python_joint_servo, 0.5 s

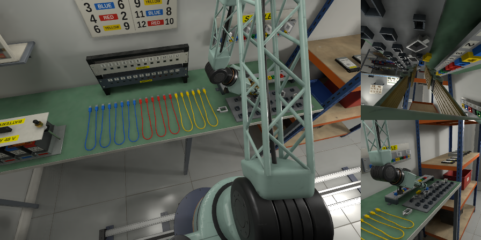R joints 9 52 130 -98 60 5, 577 -383 912, -3 -86 -50, 100 -6 3, 30. Torso joints 163. Base. Camera 49 196 1579, 53 -12 -84, -22 -98 0
arm.servo_j([0.161, 0.912, 2.273, -1.717, 1.051, 0.082])
arm.gripper.move(0.030)
torso.move(0.163)
base.move(0.000, 0.000, 0.000)

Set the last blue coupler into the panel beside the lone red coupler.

arm.servo_j([0.163, 0.951, 2.284, -1.774, 1.115, 0.097])
